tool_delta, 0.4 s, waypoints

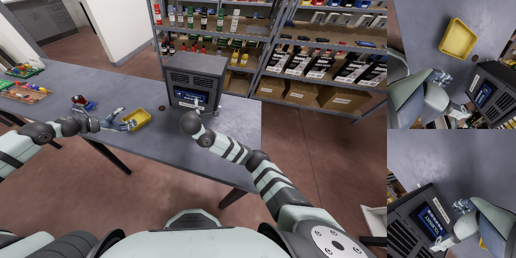R 12 410 439, 5 0 100, -2 100 0, 81, tips 12 -10 103, 18 89 104, 3 90 105, -11 90 102. L -288 415 399, 79 -14 60, -11 -99 -8, 74, tips 12 4 104, 18 -83 105, 3 -83 105, -10 -83 102. Base. Camera 572, 0 79 61, 100 0 0

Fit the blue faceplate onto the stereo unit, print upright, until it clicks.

done
